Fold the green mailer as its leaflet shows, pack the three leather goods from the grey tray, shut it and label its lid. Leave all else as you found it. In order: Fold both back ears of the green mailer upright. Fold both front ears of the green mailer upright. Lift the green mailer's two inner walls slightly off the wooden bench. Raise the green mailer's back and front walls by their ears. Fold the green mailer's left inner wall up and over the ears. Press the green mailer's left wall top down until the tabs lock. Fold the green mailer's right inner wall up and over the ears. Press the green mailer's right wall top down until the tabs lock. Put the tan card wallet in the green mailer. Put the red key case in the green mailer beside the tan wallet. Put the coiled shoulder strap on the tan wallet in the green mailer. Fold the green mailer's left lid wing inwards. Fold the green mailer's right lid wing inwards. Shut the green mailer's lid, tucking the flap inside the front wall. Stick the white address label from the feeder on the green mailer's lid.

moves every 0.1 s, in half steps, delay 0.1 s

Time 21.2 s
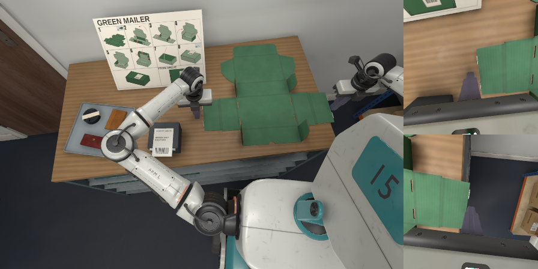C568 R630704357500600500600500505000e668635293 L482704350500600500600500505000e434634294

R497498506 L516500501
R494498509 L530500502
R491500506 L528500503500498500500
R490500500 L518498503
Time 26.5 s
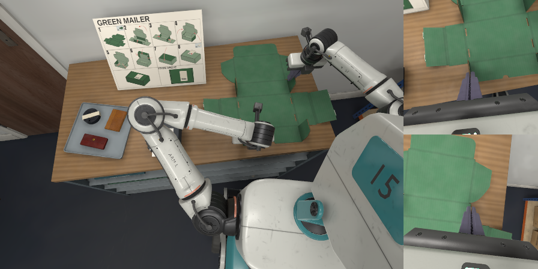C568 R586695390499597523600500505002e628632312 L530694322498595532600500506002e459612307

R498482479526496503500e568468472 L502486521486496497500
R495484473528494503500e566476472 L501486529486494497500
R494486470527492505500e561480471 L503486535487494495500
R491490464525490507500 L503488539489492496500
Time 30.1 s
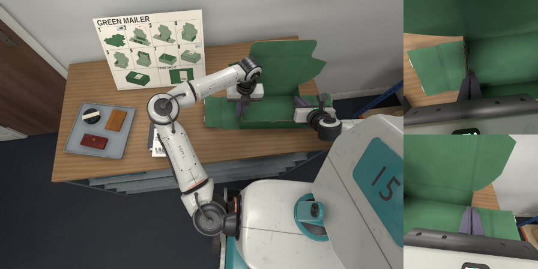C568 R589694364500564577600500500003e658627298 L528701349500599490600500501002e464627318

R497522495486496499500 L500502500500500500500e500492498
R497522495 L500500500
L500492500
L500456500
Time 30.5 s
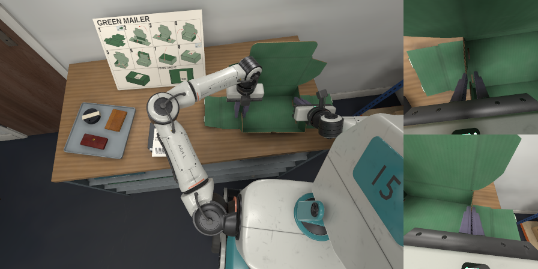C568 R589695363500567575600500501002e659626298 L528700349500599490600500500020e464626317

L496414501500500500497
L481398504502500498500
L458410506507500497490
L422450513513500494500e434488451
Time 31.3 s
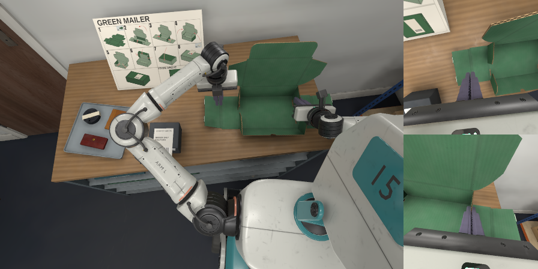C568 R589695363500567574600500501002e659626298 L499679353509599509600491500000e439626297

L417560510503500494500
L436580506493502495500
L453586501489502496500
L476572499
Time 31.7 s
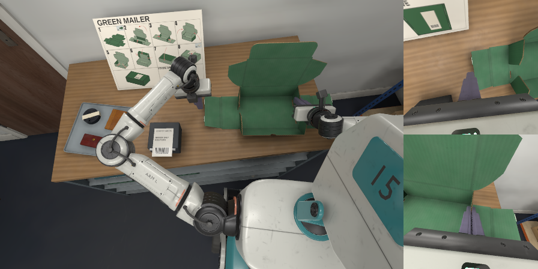C568 R589695363500567574600500501002e659626298 L485695355514599506599486499000e431635290

L496552501
L504528501
hold
L500502502
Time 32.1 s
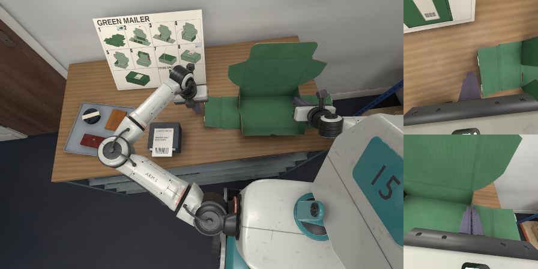C568 R589695363500567574600500501002e659626298 L484702355514599505599486499000e431638290

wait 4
L500502502
hold
hold
L502500502
hold
L500480502
L502440500
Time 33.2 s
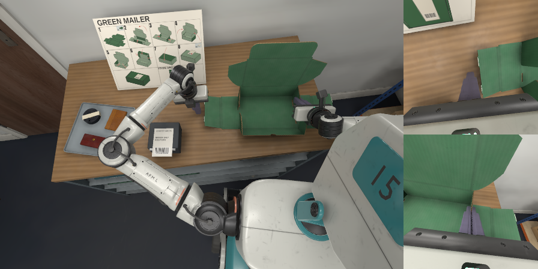C568 R589695363499567574600500501002e659626298 L484702355514599505599486499000e431638291

L518420491500500502510e511468506
L547428479499500504508e518462514
L572448467499500506514e524462521
L590466458500500508500e531462528
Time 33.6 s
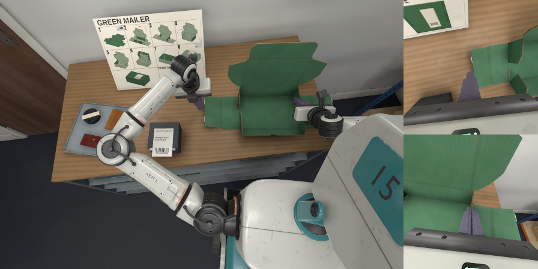C568 R589695363499567574600500501002e659626298 L491686352512599506599488499000e434630293

L596476455500500508515e540460534
L596478455500500508500e548458538
L596480455498500508524e558456540
L598480456499500506500e566454539
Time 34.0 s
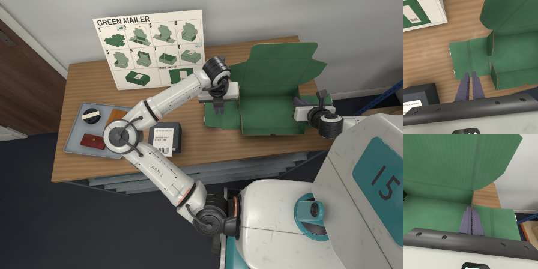C568 R589695363499567574600500501002e659626298 L511680341504600507600496500029e445620301

L586494464499500506504
L563522480499500504500
L535548497500500502500
L515560509
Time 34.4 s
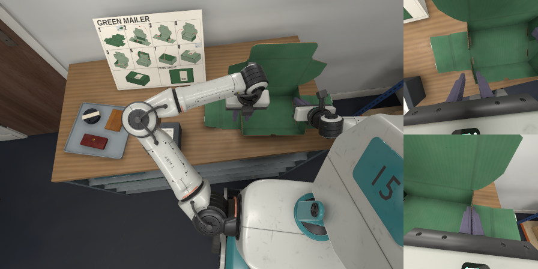C568 R589695363499567574600500501002e659626298 L528682334499600507600501500034e457616308

L504548511
L498524508
hold
hold
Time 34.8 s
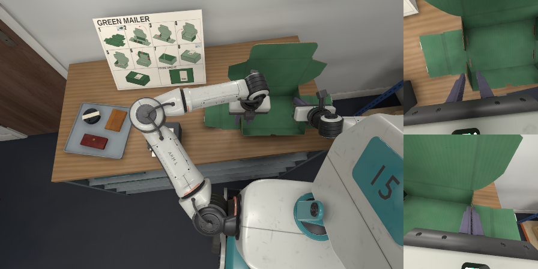C568 R589695363499567574600500501002e659626298 L528689336500600507600500500034e457619310

L500500500500502500466
hold
L500500502500500500500
L500502502
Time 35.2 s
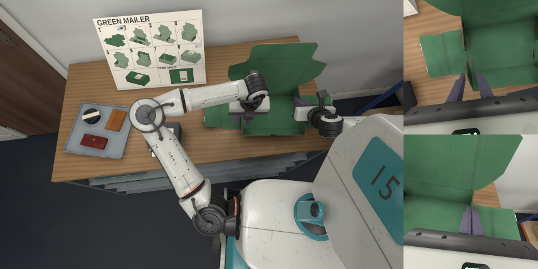C568 R589695363499567574600500501002e659626298 L528689336500600507600500499029e457619310

hold
hold
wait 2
L500504512494500499500
L499506524488500500500
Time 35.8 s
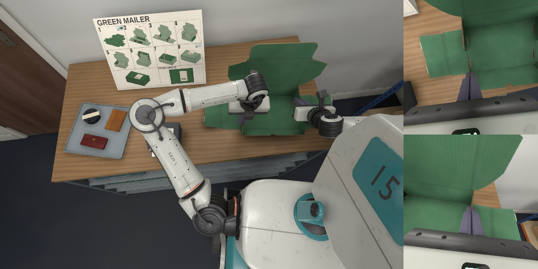C568 R589695363499567574600500501002e659626298 L528689336500600507600500499002e457619310

L500510533488500500500e517506516
L501514537490498500500e517508516
L503520539492496498500e517512516
L503524539494496499500
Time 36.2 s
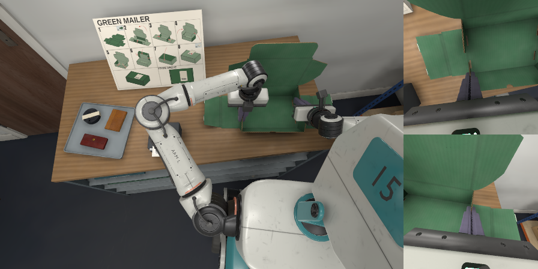C568 R589695363499567574600500500002e659626298 L528690341499600493600501498003e461622314

L503528535
L502530533
L503536527506496499500
L502544521
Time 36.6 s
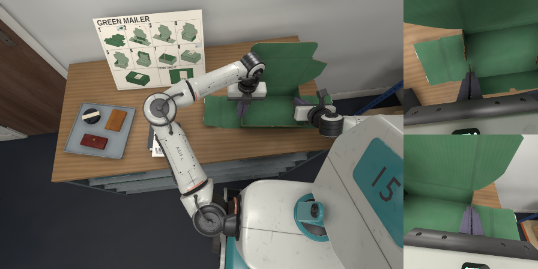C568 R589695363499568573600500501002e659626298 L528693345500599489600500498003e463623316

L501550515
L500550508
L502538502
hold
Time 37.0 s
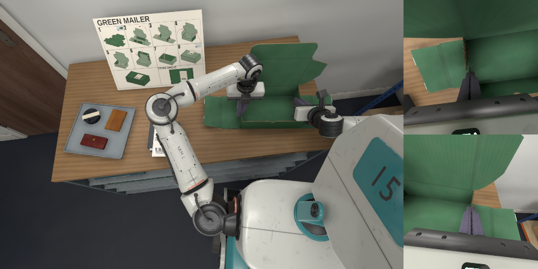C568 R589695363499567574600500501002e659626298 L528697348500599490600499499002e464626317

hold
hold
R498518500498500500500 L501530496
R498518500506502499500
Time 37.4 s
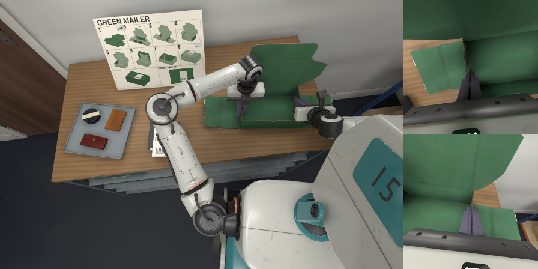C568 R589695363499567574600500501002e659627298 L528698349500600492600500499003e464626317

R498516500511502498500
R498516502515502499500
R498516500512502500500
hold
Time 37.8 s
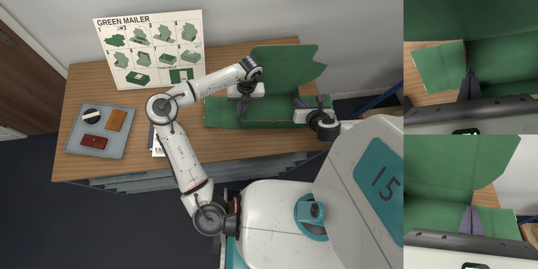C568 R589695363501561579600500499003e658628299 L528698349500600492600500499002e464626317

hold
R498518500512500500500
R498516502518502499500
R500516500514500501500
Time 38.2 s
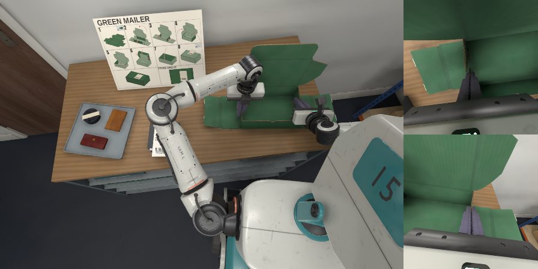C568 R589695363501558581600500499003e658628299 L528698349500600492600500499002e464626317

hold
hold
L500516498500500500518
L500504502
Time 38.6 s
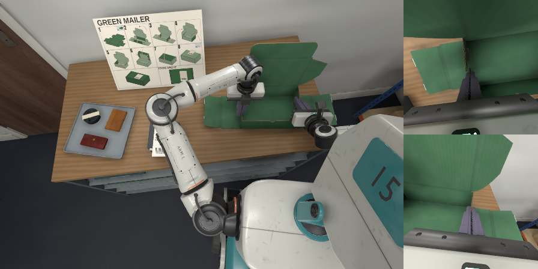C568 R589694363501554584600500499002e657629300 L528698349500600492600500499002e464626317

L500502502
L500490502
L500454502
L495416503500498500496e503462486
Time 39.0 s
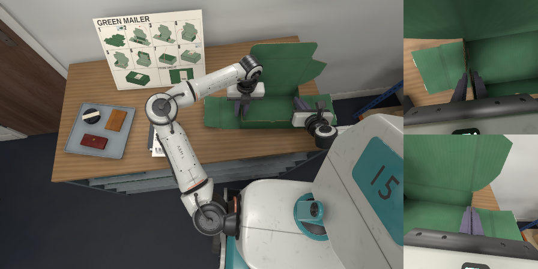C568 R588694363500554584600500499002e658629300 L528694349500600492600500499020e464625316

L475410505504500499500e481460472
L446426508509500496489
L412460514513500494500
L391492518518498493491
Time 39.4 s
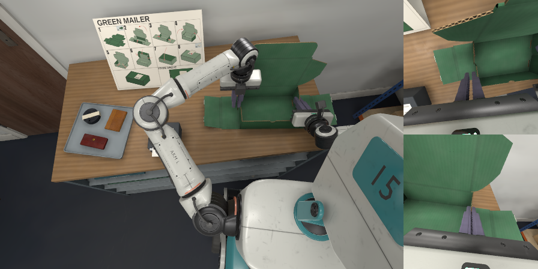C568 R588694363500554584600500499002e657629300 L517678351503600499600497499009e454620308

L384508518520498492500
L386514519518500491500e414540426
L404534514510500492500e436540439
L423560508499500494500
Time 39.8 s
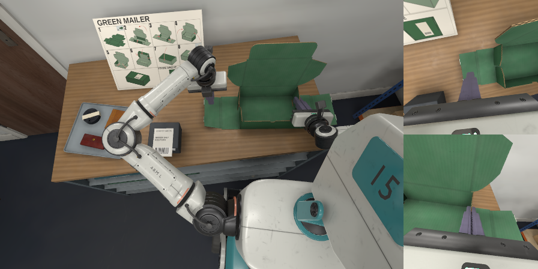C568 R588694363500554584600500500002e658629300 L493682355511599511599489499000e435629294

L442580505493502497500
L456584504491502496500
L478570500492500498500
L494552501
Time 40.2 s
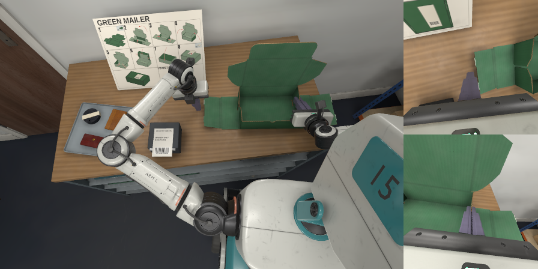C568 R588694363500554584600500500002e658629300 L484699355514599505599486499000e431637291

L502528500
L502510500
hold
hold
L517504497501500484500
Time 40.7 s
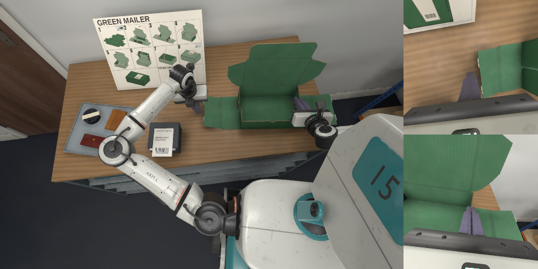C568 R588694363500554584600500500002e658629300 L484702355514599505599486499000e431638291

L531504496502498470500
L529492497502498468500
L524478501503498472500
L522470500503498482500
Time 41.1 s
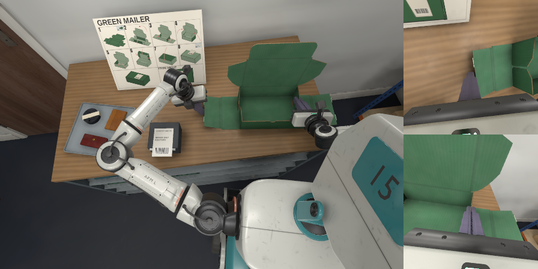C568 R588694363500554584600500500002e658629300 L489702355530595506595470500000e428641287

L528470501503498494510
L531470500504500503500e507480507
L528468501505500507530
L524464501504498511500
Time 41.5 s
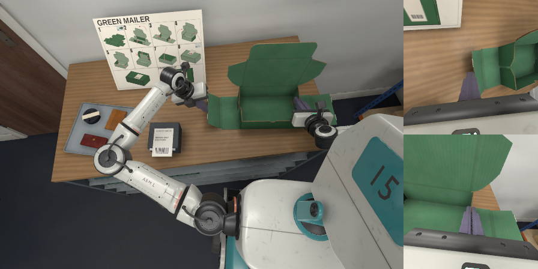C568 R588694363500554584600500499002e658629300 L493695355536593509593464500000e428639286

L524458501504498513540
L528454501503498517523
L536452501504500519525
L542458502504500519500
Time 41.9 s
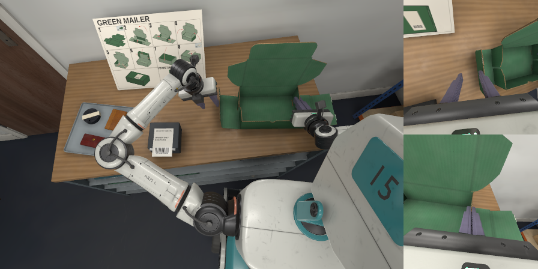C568 R588694363500554584600500499002e658630300 L499684355525596513597475500059e433631292

L547466501504498519500
L557476503505500517500
L565482502504500513500
L563492502502500511500e554462537
